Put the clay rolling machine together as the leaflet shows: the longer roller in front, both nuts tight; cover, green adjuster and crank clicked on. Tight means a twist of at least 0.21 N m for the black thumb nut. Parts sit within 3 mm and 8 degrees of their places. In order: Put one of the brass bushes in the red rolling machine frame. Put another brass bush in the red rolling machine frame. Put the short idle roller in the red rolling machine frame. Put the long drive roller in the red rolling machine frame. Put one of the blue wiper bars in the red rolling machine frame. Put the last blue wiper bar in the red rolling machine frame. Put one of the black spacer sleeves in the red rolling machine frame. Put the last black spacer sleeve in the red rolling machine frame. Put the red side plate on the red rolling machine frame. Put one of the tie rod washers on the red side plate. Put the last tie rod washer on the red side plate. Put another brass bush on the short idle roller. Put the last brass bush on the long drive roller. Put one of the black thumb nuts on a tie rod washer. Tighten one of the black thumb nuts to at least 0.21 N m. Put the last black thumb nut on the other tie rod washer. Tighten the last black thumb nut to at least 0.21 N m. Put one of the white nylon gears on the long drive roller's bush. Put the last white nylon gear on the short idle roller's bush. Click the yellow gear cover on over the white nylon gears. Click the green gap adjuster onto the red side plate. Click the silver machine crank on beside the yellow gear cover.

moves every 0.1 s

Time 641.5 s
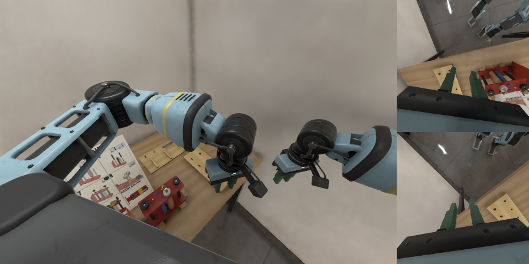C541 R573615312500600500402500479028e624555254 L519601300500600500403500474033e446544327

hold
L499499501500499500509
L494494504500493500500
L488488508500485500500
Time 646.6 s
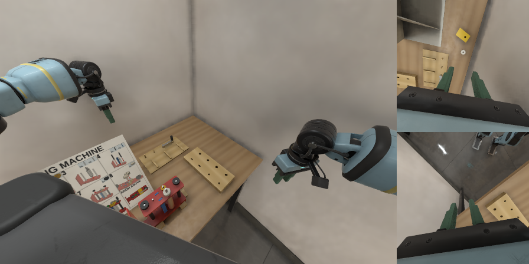C541 R573615312500600500402500479028e624555254 L396594380500600500433500574042e381537304

Le503489501
Le503489500
Le504488501
Le505487501
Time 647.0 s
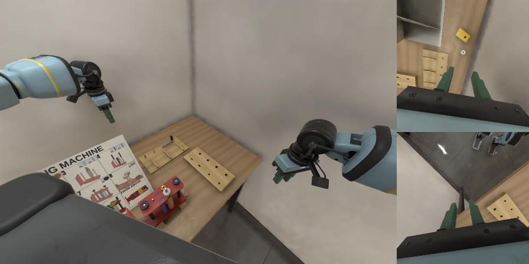C541 R573615312500600500402500479028e624555254 L396594380500600500433500574042e382532304

Le506486502
Le506487502
hold
hold
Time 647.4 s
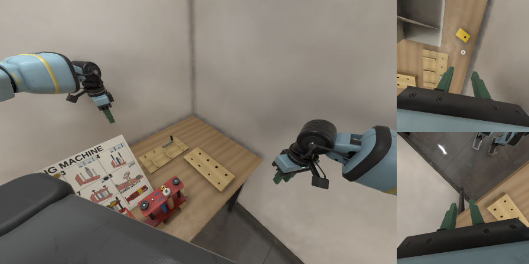C541 R573615312500600500402500479028e624555253 L396593380500600500433500574042e384527304

hold
hold
hold
hold
L499511500
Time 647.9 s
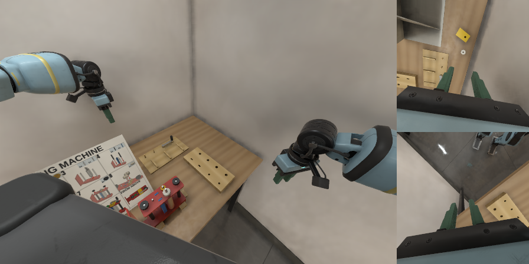C541 R573615312500600500402500479028e624554253 L396593380500600500433500574042e384527304

L498522501499500500500e500512503
L499529501e498520504
L500531501e497521503
L499533500e496523501
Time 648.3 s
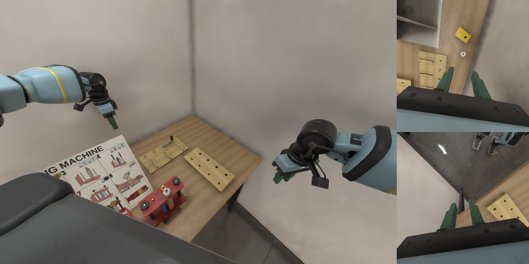C541 R573615312500600500402500479028e624555253 L395605380500600499433501574042e384535306

L500532500e498521502
L500531500e499521502
L500533500e500520501
L499533500e503514503
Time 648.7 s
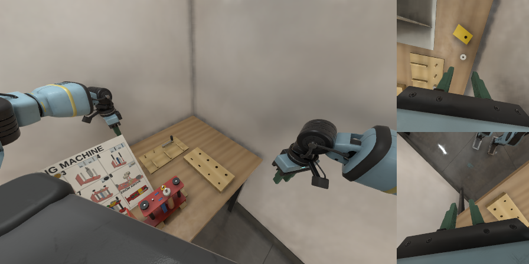C541 R573615312500600500402500479028e624555254 L395620381500600499433501574042e383544308

L500532500e505512505
L500533500
L500533500
L500532500
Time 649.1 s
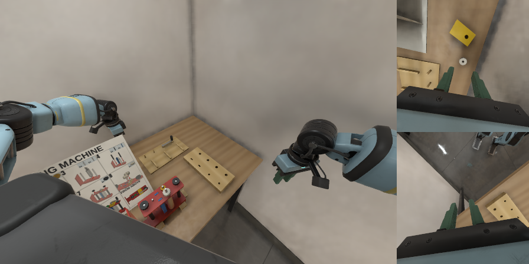C541 R573615312500600500402500479028e624554253 L395634380500600499433501574042e386550310

L500532499
L500532500
L500532500
L500527500
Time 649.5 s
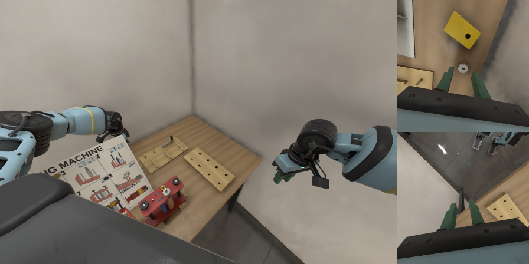C541 R573615312500600500402500479028e624554253 L395649380500600499433501574042e391558313

L500522500
L500512500
hold
hold
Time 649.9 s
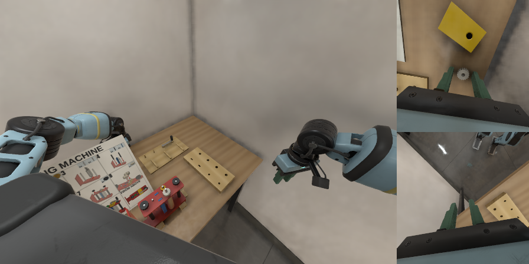C541 R573615312500600500402500479028e624554253 L395655380500600499433501574042e393562313

L500500500500500500471
hold
hold
hold
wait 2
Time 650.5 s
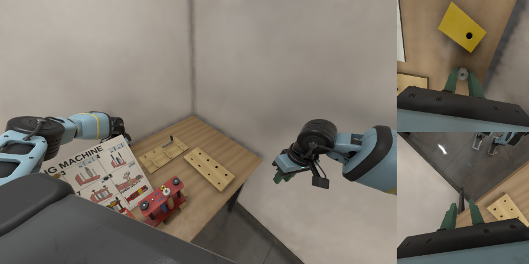C541 R573615312500600500402500479028e624554253 L395655380500600499433501574024e393562313

L500498500
L501492500
L504485501500503500500
L515480502500513500500
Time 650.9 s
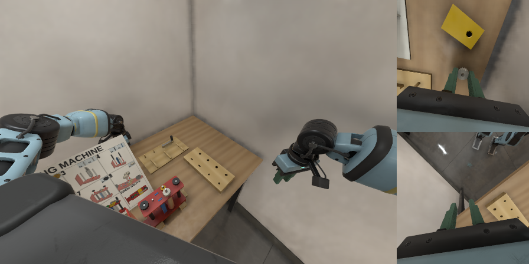C541 R573615312500600500402500479028e624554253 L397650381500600500436500577024e392560313

L528480502500524500500
L538480503500533500500
L544480503500540499500
L545480501500542499500e510487507
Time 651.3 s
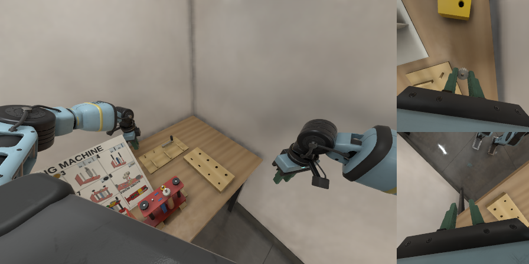C541 R573615312500600500402500479028e624554253 L414641382501600500485500599024e393554314

L544481498500542500500
L541483496500542500500
L539485494499542499500
L537484492499542499500
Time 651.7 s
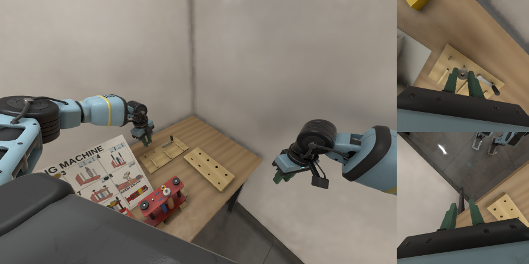C541 R573615312500600500402500479028e624555254 L432634379501600500548500588024e397550317

L535484490500543499500
L533484488500543499500
L531485486500542500500e505490502
L529485484500543500500e505489502
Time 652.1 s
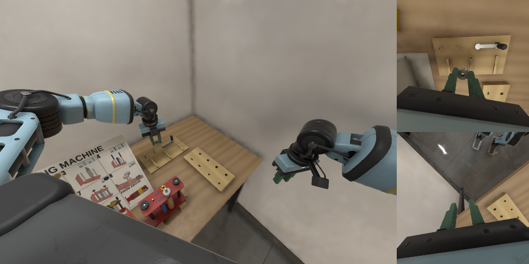C541 R573615312500600500402500479028e624555254 L447627374501600500592499540024e399546318

L527485482500543499500e503491501
L525486480499542499500
L523487477499542499500
L521487475500543499500
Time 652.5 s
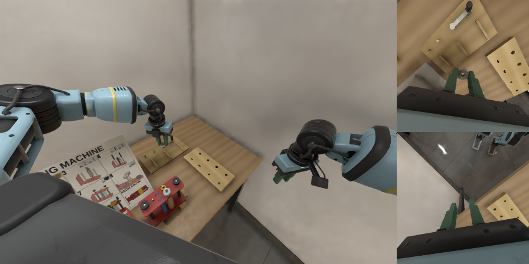C541 R574615312500600500402500479028e624555254 L457621364501600499597499475024e400543318

L518486474500543499500
L516487472500542500500e497491498
L514488469500542500500e498491498
L513488467499543500500
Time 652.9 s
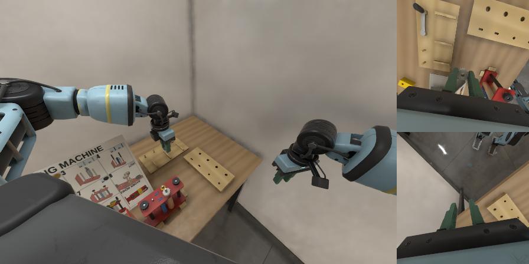C541 R573615312500600500402500479028e624555254 L464615351501600500562499421024e398539317

L511486466499543499500
L508490463499543500500
L506490462500542500500e493494495
L504490459500542499500e492493494
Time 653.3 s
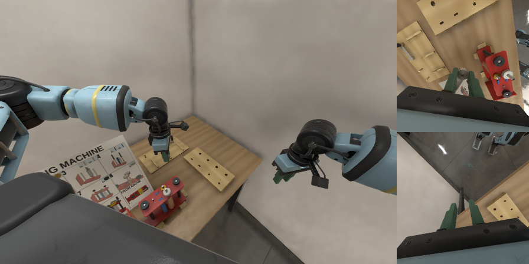C541 R574615312500600500402500479028e624555254 L467610334500600500500500400024e395538315

L503490457499542499500
L500493456499541500500
L499494457500540500500
L498498463500532500500
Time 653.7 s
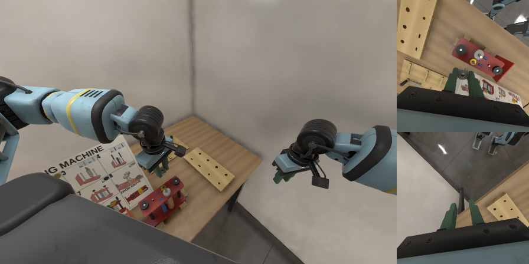C541 R573615312500600500402500479028e624555254 L467607315500600500442500418024e392536313

L498503472499524500500e498499499
L498511484499514500500e502502501
L499516494
L500515499
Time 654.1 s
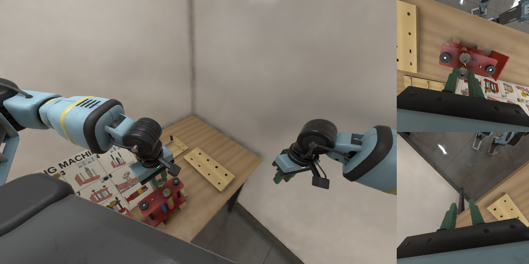C541 R573615312500600500402500479028e624554253 L466611309500600499429500430024e391537312

L500511500500500500500
hold
L500501500
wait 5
L500501500
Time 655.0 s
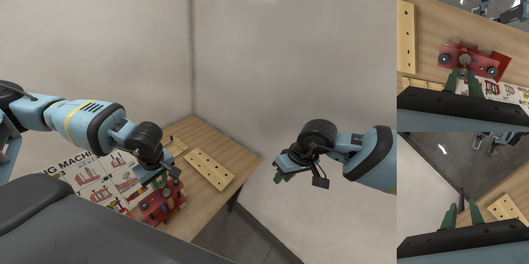C541 R573615312500600500402500479028e624554253 L466613309500600499429500430024e392539313

L501503500
L502505500
L502505500
L501504500
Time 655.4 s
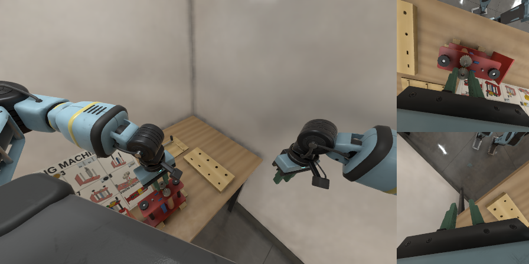C541 R573615312500600500402500479028e624554253 L467615309500600499429500430024e393539314

L501505500
L500506500
L500506500
L500505500
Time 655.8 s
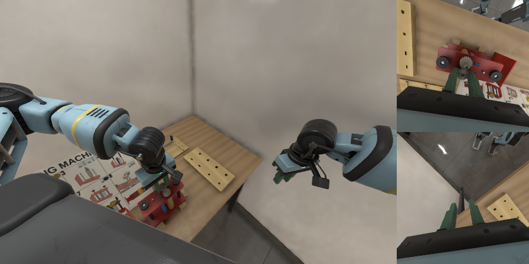C541 R573615312500600500402500479028e624554253 L467618309500600499429500430024e393541314

L500505500
L500505500
hold
L500502500500500500500
hold
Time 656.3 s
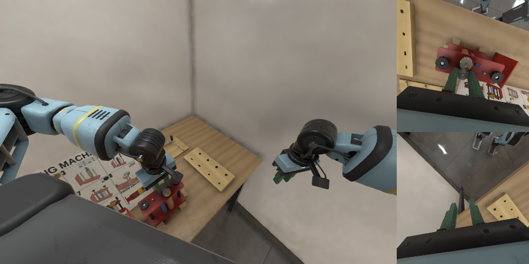C541 R573615312500600500402500479028e624554254 L467619309500600500429500430024e393541315

hold
hold
L500501500500500500510
L500501500500500500509
hold
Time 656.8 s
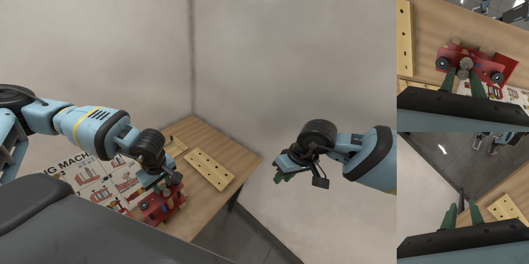C541 R573615312500600500402500479028e624554253 L467619309500600500429500430033e393541314

hold
L500498499
L500490500
L498480501500500500523
L490470507500501500500e487485488
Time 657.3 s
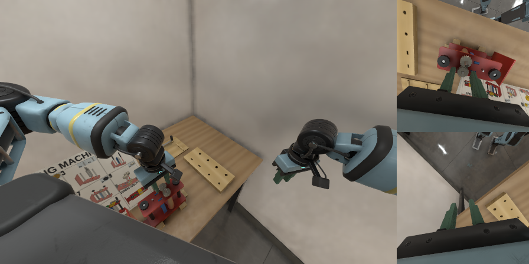C541 R573615312500600500402500479028e624554253 L467614309500600500429500430041e392540313

L480464513500503500500
L469462519500505500500
L461464524500506500500
L457466528500506501500
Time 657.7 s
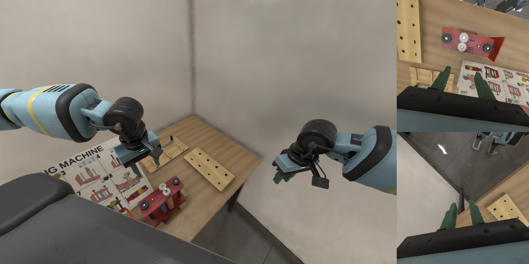C541 R573615312500600500402500479028e624555254 L454598317501600500424501435056e378536302

L455469529500506501500
L453473531500507501500
L451478532500507501500e483505478
L449483532500507501500
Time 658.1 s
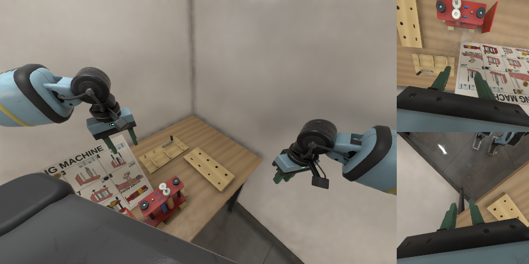C541 R573615312500600500402500479028e624555254 L434586331501600500418501443056e368540290

L448488533500508501500
L448497534500508501500
L448505534500508501500
L449516532500507501500
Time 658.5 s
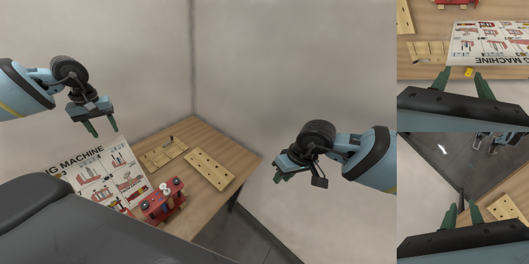C541 R574615312500600500402500479028e624555254 L411584346501600499411501454056e365543285

L452527530501507501500
L457538527501506501500
L464546523501505501500
L471554519501504501500
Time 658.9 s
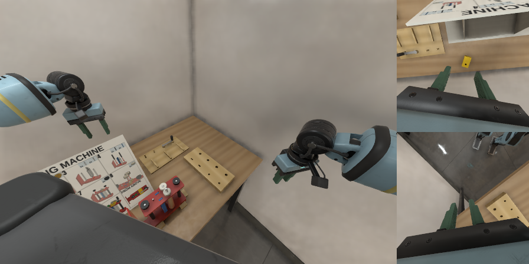C541 R574615312500600500402500479028e624555254 L393599357501600500408501462056e365546285

L478558514501503501500e504504508
L484561510500503501500e507504512
L488561508e509507514
L492556505501501501500e510508516
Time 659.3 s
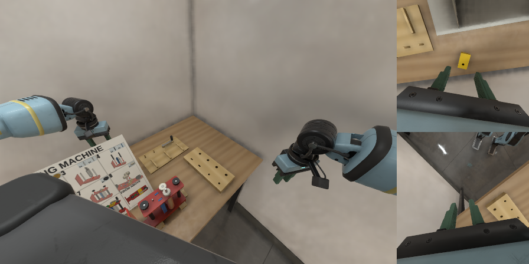C541 R573615312500600500402500479028e624555253 L385624362501600499406501465056e367548290

L495549503
L498537501
L499526500
L500518500
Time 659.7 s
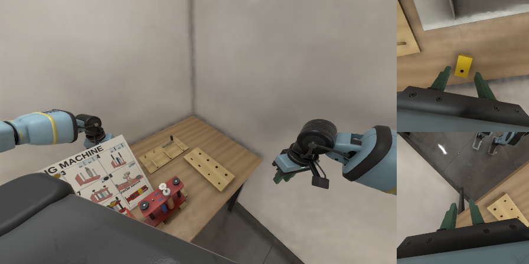C541 R573615312500600500402500479028e624554253 L384641363500600500406500466056e371551295

L500514500e503508504
L500508500e501506501
L500503500
hold
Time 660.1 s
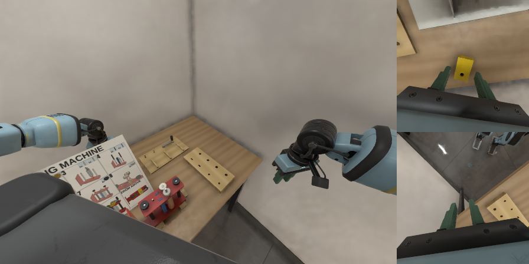C541 R573615312500600500402500479028e624555254 L384645363500600500406500466056e372554296

hold
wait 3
L500509500500501500500
L499518500
L499520501500501501500
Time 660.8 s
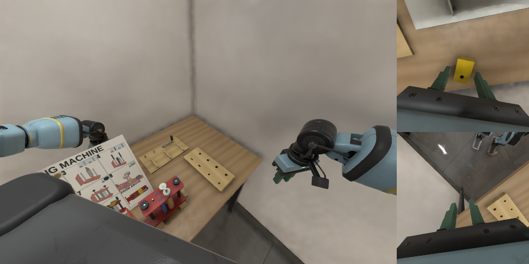C541 R573615312500600500402500479028e624555254 L384649363500600500406500467056e373555297

L499516501
L500510500
hold
hold
